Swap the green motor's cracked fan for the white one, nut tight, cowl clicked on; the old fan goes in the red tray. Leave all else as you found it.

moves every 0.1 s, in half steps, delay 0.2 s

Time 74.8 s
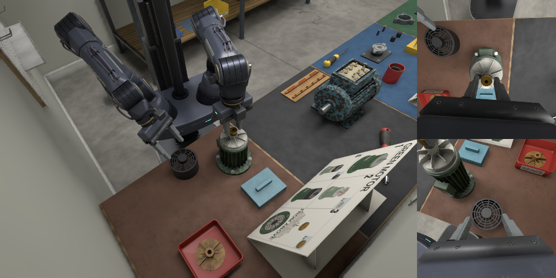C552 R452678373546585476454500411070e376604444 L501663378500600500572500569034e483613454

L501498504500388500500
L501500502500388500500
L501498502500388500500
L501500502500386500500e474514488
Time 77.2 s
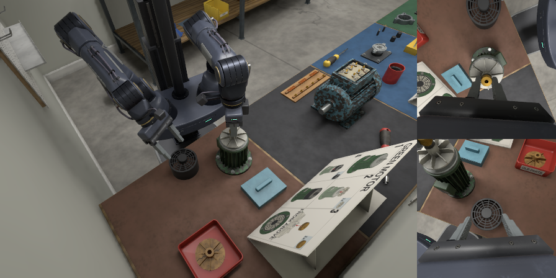C552 R452678373546585476454500411070e376604444 L502664378500600500519500598024e479615453

L499500504501614502500
L499500504500614500500
L499500504500618500500e523496505
L499500504502618499500
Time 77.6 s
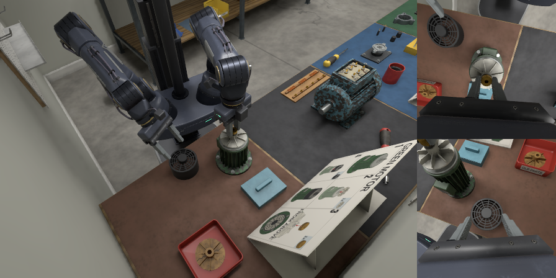C552 R452678373546585476454500411070e376604444 L502664378500600500579500561024e483613454

L499500504502614499500
L499500504501616502500
L499500504501616502500
L499500504500614500500e522498501
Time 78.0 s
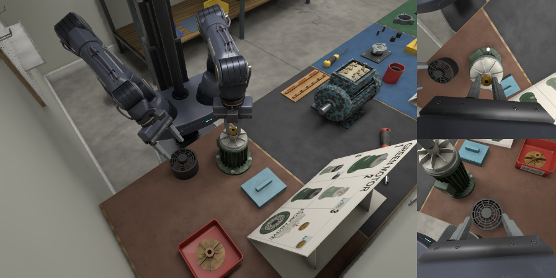C552 R452678373546585476454500411070e376604444 L502664378500600500598500481024e488612455

L499500504500616500500
L499500504502618499500
L499500504500616500500
L501500504500614500500
